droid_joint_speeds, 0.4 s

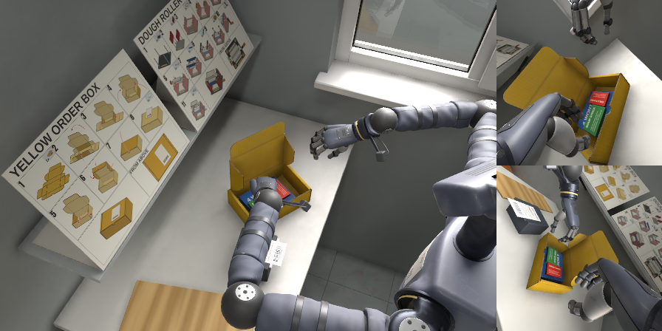R joints 71 77 -69 125 67 -45 7, 514 -248 180, 35 -3 -94, 68 69 24, 32, tips 15 23 124, 21 70 125, 4 70 126, -13 71 122, -27 73 109. L joints 92 26 -101 96 68 -36 22, 583 -33 121, 19 -7 -98, -52 84 -17, 32, tips 15 -22 124, 21 -69 125, 4 -70 125, -12 -70 122, -27 -74 109. Torso joints 695. Base. Camera 117 689 1286, 38 -53 -76, -81 -59 0

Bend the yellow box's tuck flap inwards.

[0.17, -0.41, 0.15, 0.18, -0.74, -0.77, 1.21, 0.66, 0.000, 0.000, 0.000, 0.000, 0.000, 0.000, 0.000, 0.000, 0.000, 0.000, 0.000, 0.000, 0.000, 0.000, 0.000, -0.02, 0.06, 0.07, -0.29, 1.19, 0.04, -1.77, 0.72, 0.000, 0.004, 0.002, 0.000, -0.006, 0.002, 0.000, -0.004, 0.002, 0.000, 0.000, 0.000, 0.000, 0.000, 0.000, -0.002, 0.000, 0.000, 0.000]
